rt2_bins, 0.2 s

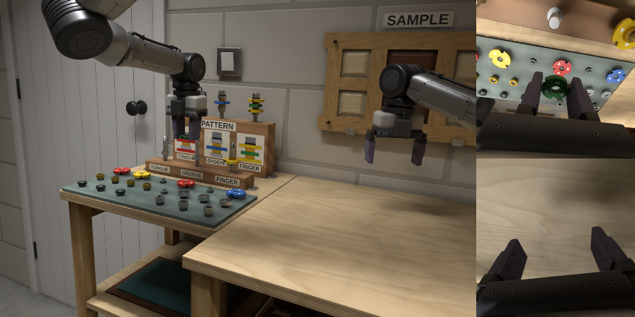R 250 -99 129, 0 0 -100, 0 -100 0, 94. L 362 400 142, 0 0 -100, -40 -92 0, 37. Base. Camera -631 189 325, 97 7 -24, 8 -100 3

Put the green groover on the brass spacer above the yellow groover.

0 128 128 128 128 128 128 0 135 93 142 128 128 128 181 128 128 128
